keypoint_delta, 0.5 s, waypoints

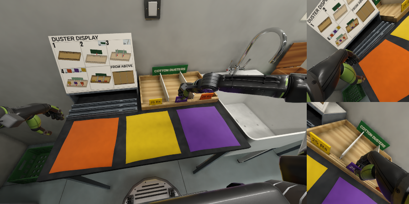R 169 447 450, -9 100 3, -26 -5 97, 2, tips 15 44 122, 20 62 125, 3 60 123, -12 65 122, -27 67 109. L -390 366 221, 0 100 1, -6 1 -100, 50, tips 15 -14 125, 21 -79 125, 4 -79 125, -12 -80 122, -27 -82 109. Base. Head -8 47. Camera 509, 0 73 68, 100 0 0

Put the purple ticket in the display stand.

R500504501502500495500499503t500497501i501498501m501499502r500500500l500500500 L500500501499501495500501504t500500500i500500500m500501500r500500500l500500500 B500500500
